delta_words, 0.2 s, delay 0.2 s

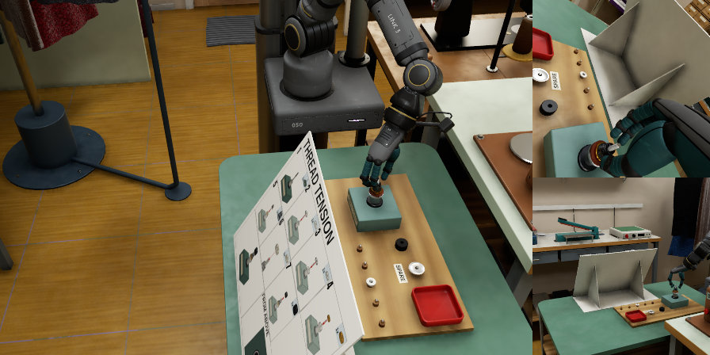R 215 728 794, 0 100 1, -76 0 -65, 22, tips 13 21 105, 20 56 106, 6 57 106. Base. Camera 840, -1 67 74, 100 2 0

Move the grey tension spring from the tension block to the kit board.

R left 1 down 14 tipaway 0 close 11t500505500i500495500m500494500 B500500500
